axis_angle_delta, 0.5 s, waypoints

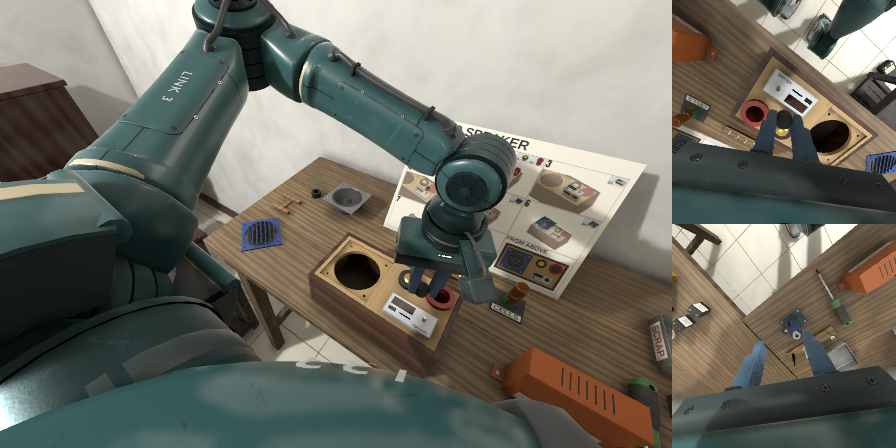R 334 -435 1063, 1 0 -100, 36 93 1, 49. L 347 71 969, 0 0 -100, -41 91 0, 20. Base. Head 37 45. Camera 94 49 1321, 56 43 -71, 61 -80 0

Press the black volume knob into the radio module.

right position: 0.0 0.0 0.0
left position: -1.4 -2.7 -1.3; rotation: -0.25 0.01 -0.97 2.1; gripper: 0.0
base: 0.0 0.0 0.0
